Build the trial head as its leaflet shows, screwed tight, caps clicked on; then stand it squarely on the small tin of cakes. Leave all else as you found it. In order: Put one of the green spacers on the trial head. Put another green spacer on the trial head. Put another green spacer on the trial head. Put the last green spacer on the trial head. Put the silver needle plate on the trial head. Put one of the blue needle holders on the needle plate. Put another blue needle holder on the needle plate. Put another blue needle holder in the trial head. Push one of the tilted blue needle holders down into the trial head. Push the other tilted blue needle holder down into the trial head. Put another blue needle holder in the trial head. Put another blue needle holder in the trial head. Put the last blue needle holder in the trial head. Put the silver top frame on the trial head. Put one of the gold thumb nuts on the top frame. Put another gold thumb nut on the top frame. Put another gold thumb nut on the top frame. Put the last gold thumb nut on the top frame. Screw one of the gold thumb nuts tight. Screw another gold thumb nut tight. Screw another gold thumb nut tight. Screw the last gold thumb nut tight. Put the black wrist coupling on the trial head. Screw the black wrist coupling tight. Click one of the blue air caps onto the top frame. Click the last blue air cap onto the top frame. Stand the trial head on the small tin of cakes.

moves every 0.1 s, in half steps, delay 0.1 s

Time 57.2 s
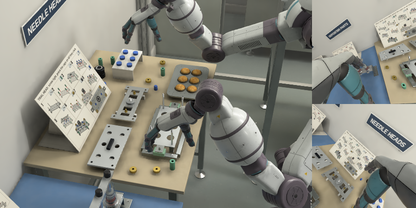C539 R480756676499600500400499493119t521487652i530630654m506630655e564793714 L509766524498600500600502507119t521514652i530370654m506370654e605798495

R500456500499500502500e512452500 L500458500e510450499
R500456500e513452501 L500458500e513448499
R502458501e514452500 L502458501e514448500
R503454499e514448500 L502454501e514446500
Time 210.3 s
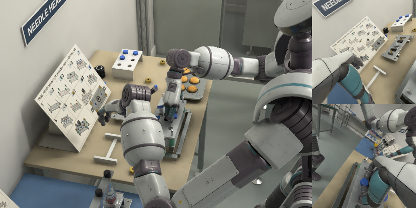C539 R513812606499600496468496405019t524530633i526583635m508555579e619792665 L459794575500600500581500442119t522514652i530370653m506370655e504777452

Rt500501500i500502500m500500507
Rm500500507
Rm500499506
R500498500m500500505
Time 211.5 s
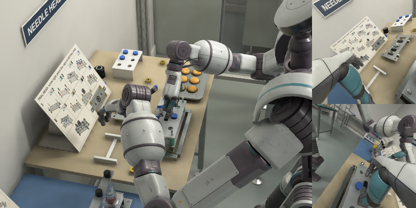C539 R513802606498600496468496405024t524528633i525589635m508555593e616790667 L459794575500600500581500442119t522514652i530370653m506370655e504777452

R445460515504500498500
R437478516504500498500
R443486515506500499500
R462492511
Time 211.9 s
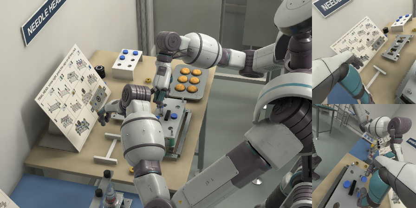C539 R501793609500600498468499405026t524526633i525590635m508555593e603786667 L459795575500600500581500442119t522514652i530370653m506370655e504777452

R484496506
hold
hold
hold
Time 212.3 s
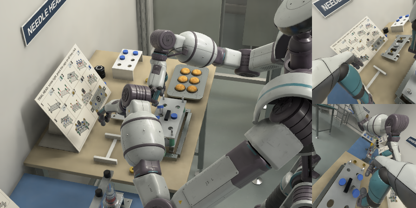C539 R498792611500600500468500405026t524526633i525590635m508555593e598785667 L459794575500600500581500442119t522514652i530370653m506370655e504777452

hold
R498502496500512500500t500499500i499501500
R498504492500524500500
R498504489500530500500i500501500
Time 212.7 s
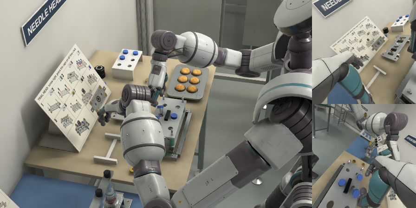C539 R497792610500600500462500408027t524525633i525591635m508555593e599785667 L459794575500600500581500442119t522514652i530370653m506370655e504777452

R498504489500534500500
R499504487499534502500
R498504489499534502500e521522485
R498506489499534502500
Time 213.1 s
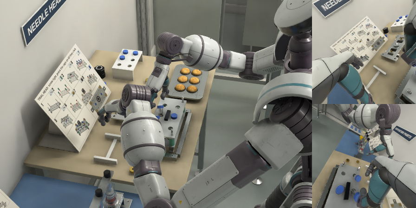C539 R497793608500600500440500420028t524525633i525591635m508555593e603788666 L459794575500600500581500442119t522514652i530370653m506370655e504777452

R497504486500534500500
R497504486500536500500
R496504488499536502500
R498506489499534502500
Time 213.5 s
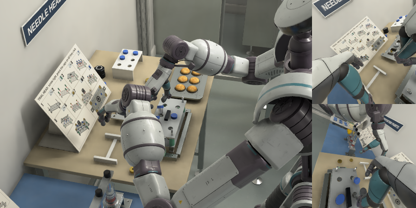C539 R496794605500600500423500436028t524525633i525591635m508555593e606792662 L459794575500600500581500442119t522514652i530370653m506370655e504776452

R499506490500534500500
R499504487502534501500
R497504486502534501500
R497504486500534500500
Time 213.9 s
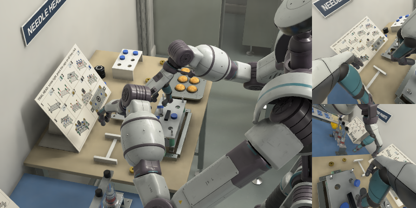C539 R496795603500600499409500458028t524525633i525591635m508555593e607796658 L459794575500600500581500442119t522514652i530370653m506370655e504776452

R498506489500534500500
R498506489500530500500
R498504492502524501500
R499502494502514501500
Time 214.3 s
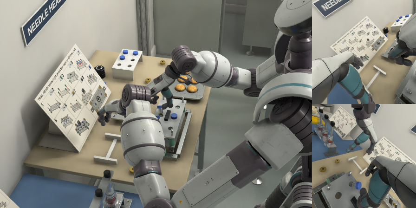C539 R495796600500600499401500484028t524525633i525591635m508555593e606801652 L459794575500600500581500442119t522514652i530370653m506370655e504777452

R501500498
hold
hold
L500500500
hold
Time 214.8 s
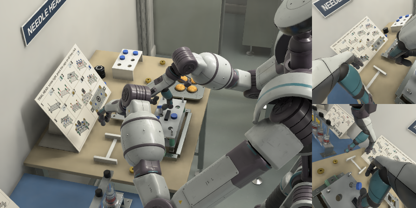C539 R495796599499600500401499488028t524525633i525591635m508555593e606802650 L459794575500600500581500442119t522514652i530370653m506370655e504776452

hold
R500516500500504500500
R497532501501506498500
R498540499501506498500
R498538499500506500500
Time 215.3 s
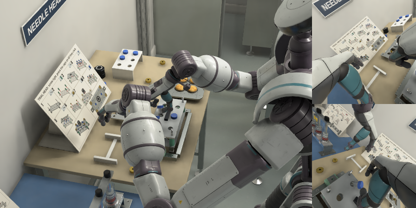C539 R495801599500600500400500491028t524525633i525591635m508555593e607803649 L459794575500600500581500442119t522514652i530370653m506370655e504777452

R500536500
R502528501
R500514500
R500504500
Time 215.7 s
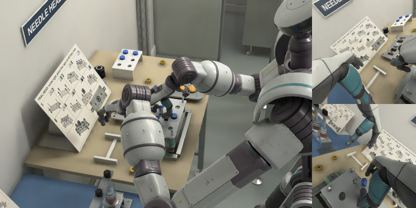C539 R495807599500600500400500493028t524525633i525591635m508555593e611805648 L459794575500600500581500442119t522514652i530370653m506370655e504776452

R500500500
Rt500502500i500498500
Rt500505500i500495500
hold
Rt500504500i500495500
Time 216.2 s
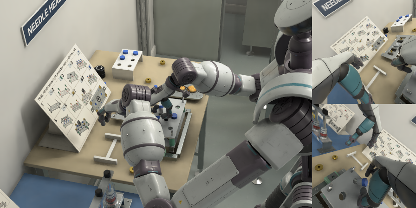C539 R495808599500600500400500493023t524528633i525588635m508555593e612805648 L459794575500600500581500442119t522514652i530370653m506370655e504776452

Ri500495500
Rt500502500i500495500
Rt500502500i501495500
Rt500503500i501495500
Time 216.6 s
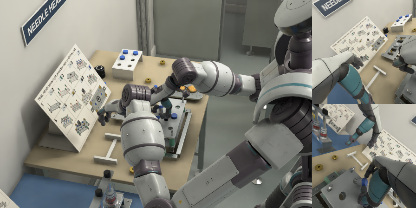C539 R495808599500600500400500493017t524531633i526582635m508555593e612805648 L459794575500600500581500442119t522514652i530370653m506370655e504776452

Rt500503500i501495500
Rt500504500i500495500
Rt500500499i500499499m500500499
Rt500501499i500498498m500500496
hold
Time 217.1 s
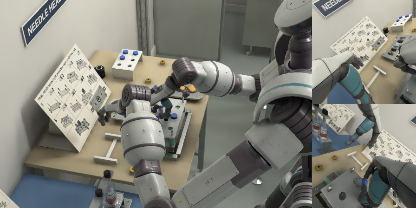C539 R495808599500600500400500493012t524534634i526578636m508555593e612805648 L459794575500600500581500442119t522514652i530370653m506370655e504776452

Rt500503499i500496499m500500496
Rm500500496
Rm500500496
Ri501496499m500500496
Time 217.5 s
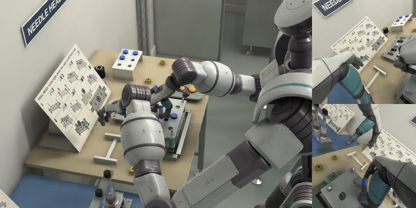C539 R495808599500600500400500493012t524534633i526578635m508555587e612805648 L459794575500600500581500442119t522514652i530370653m506370655e504776452

hold
hold
R499498497
R499496494
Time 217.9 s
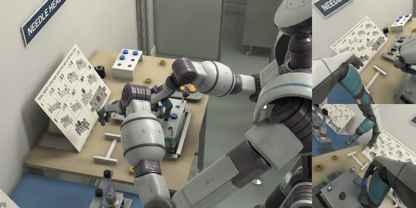C539 R495808599500600500400500493012t524535633i526578636m508555583e612805648 L459794575500600500581500442119t522514652i530370653m506370655e504776452

R501494491
R501494491
R501494491
R500494488
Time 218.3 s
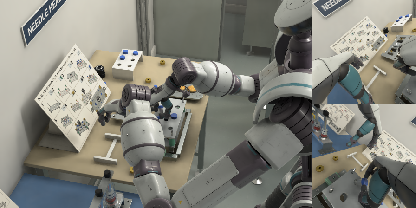C539 R495807598500600500400500493012t524535633i526578636m508555583e610805647 L459794575500600500581500442119t522514652i530370653m506370655e504776452

R500494488
R500496488
R502498489
R502498489
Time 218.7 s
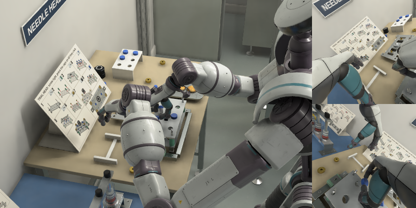C539 R495806596500600500400500493012t524535633i526578636m508555583e609805646 L459794575500600500581500442119t522514652i530370653m506370655e504776452

R500498488
R500502493
R500508496
R501512498
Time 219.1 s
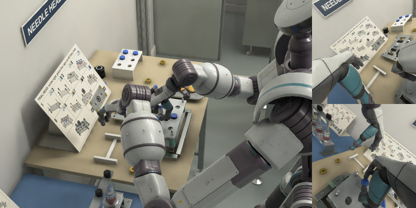C539 R495806593500600500400500493011t524535633i526578636m508555583e608806645 L459794575500600500581500442119t522514652i530370653m506370655e504776452

R501512498
R500512500
R500512500
R500512500
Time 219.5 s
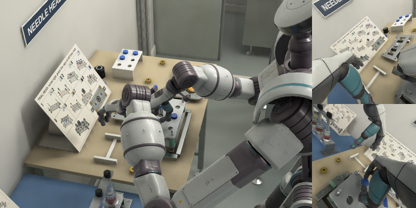C539 R495808593500600500400500493011t524535633i526578636m508555583e610807645 L459794575500600500581500442119t522514652i530370653m506370655e504776452

R501512498
R498512499
R498510499
R500514500
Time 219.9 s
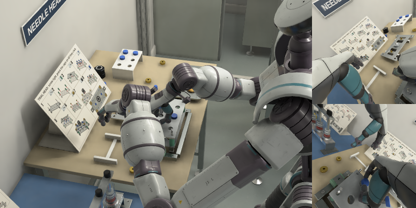C539 R495810593500600500400500493011t524535633i527578636m508555583e611807644 L459794575500600500581500442119t522514652i530370653m506370655e504776452

R500500500
hold
R499494502
hold
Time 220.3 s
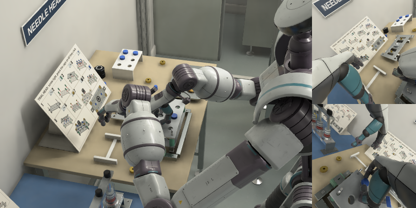C539 R495811593500600500400500493011t524535633i527578636m508555583e611807644 L459794575500600500581500442119t522514652i530370653m506370655e504776452

hold
hold
hold
R500502500
R500508500
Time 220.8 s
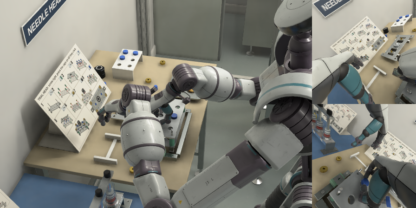C539 R495811593500600500400500493011t524535633i527578636m508555583e611807644 L459794575500600500581500442119t522514652i530370653m506370655e504776452

L500500500
hold
hold
Rt500501500
Ri500499499
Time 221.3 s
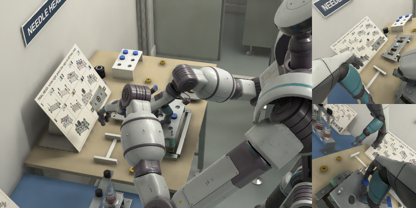C539 R495811593500600500400500493011t524535633i527578636m508555583e611807644 L459794575500600500581500442119t522514652i530370653m506370655e504776452

Rt500499500i500501500
hold
Rt500499500
Rt500499500i500501500
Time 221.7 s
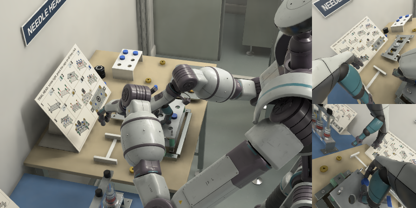C539 R495812593500600500400500493013t524534633i526579636m508555583e611807644 L459794575500600500581500442119t522514652i530370653m506370655e504776452

Rt500497500i500503500
Rt500493501i499508499m500500502
Rt500493500i499508499m500499505
Rt500497500i499505500m500500507
